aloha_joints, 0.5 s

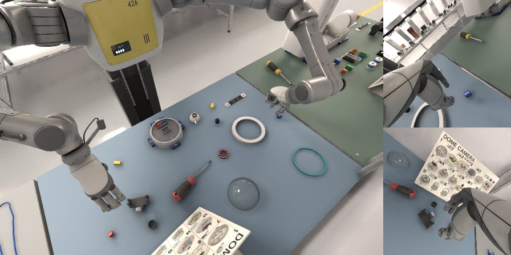R joints 107 78 -124 125 -134 43 -89, 529 -293 143, 0 1 -100, 100 1 0, 47, tips 13 19 134, 25 82 136, 7 83 135, -12 83 131. L joints 74 59 -97 66 -75 99 4, 564 397 65, 0 0 -100, 97 -26 0, 14, tips 15 -29 134, 16 -72 135, 7 -47 80, -11 -43 71. Torso joints 780. Base. Camera 826 -193 705, -50 31 -81, 57 82 -4
[1.293, 1.023, -1.689, 1.150, -1.303, 1.734, 0.061, 0.14, 0.015, -0.029, 0.134, 0.016, -0.072, 0.135, 0.007, -0.047, 0.080, -0.011, -0.043, 0.071, 1.860, 1.355, -2.171, 2.185, -2.334, 0.751, -1.548, 0.46, 0.013, 0.019, 0.134, 0.025, 0.082, 0.136, 0.007, 0.083, 0.135, -0.012, 0.083, 0.131, 0.780, 0.000, 0.000, 0.000]

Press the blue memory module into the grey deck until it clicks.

[1.293, 1.024, -1.690, 1.149, -1.303, 1.734, 0.061, 0.14, 0.015, -0.029, 0.134, 0.016, -0.073, 0.135, 0.007, -0.047, 0.080, -0.011, -0.043, 0.071, 1.860, 1.355, -2.171, 2.185, -2.335, 0.752, -1.548, 0.46, 0.013, 0.018, 0.134, 0.025, 0.083, 0.135, 0.007, 0.083, 0.135, -0.012, 0.083, 0.131, 0.780, 0.020, 0.003, 0.002]
